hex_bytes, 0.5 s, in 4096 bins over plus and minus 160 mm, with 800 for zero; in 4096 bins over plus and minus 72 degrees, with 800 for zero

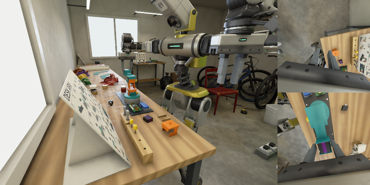R -85 137 922, -3 100 6, -93 -1 -38, 49. L 260 85 365, 0 100 1, -100 0 5, 26. Base. Camera 352, 0 32 95, 100 1 0

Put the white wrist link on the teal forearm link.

7CE83C6AF80080080092D800800800800800800C28800800800
